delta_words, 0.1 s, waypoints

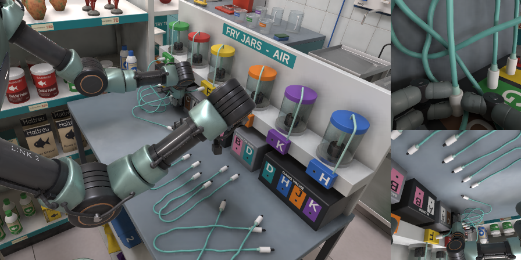R 54 446 617, -14 75 65, -98 0 -21, 126, tips 0 -75 146, 12 74 147, -12 74 147. L -54 626 1092, -19 76 62, -33 -64 69, 6, tips 0 13 129, 12 -11 129, -12 -10 130. Base. Camera 1516, 4 59 81, 100 -7 0

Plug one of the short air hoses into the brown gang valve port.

R right 0 tipaway 0i500500500m500500500 L right 1 down 2 tipnear 1 close 6t500485489i500511493m500515491 B499500500
